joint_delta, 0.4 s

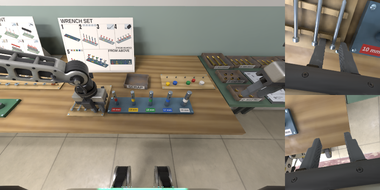R joints 137 93 -124 126 -90 92 -146, 347 -378 166, 21 0 -98, -1 -100 0, 44. L joints 105 48 -125 119 -93 64 -112, 370 199 23, 0 0 -100, -1 -100 0, 26. Torso joints 360. Base. Head 0 50. Camera 117 0 429, 64 0 -77, 0 -100 0

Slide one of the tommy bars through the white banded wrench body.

L500500500500500500500474 B500500500
